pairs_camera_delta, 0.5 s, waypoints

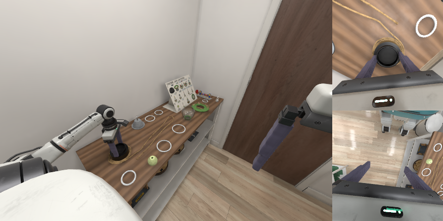R 244 132 191, 0 85 53, -77 -34 55, 128. L -285 226 662, 1 85 53, 8 53 -84, 81. Base. Head 40 32. Camera 590, 0 -85 -53

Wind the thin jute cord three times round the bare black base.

R: position x=+0 y=+0 z=+0 | L: position x=-1 y=+0 z=+0 rotation rx=+0.4 ry=+50.1 rz=+31.9 grip=-10 | base forward=+0 left=+0 turn_left=+0.0 | head pan=-0.1 tilt=+0.1
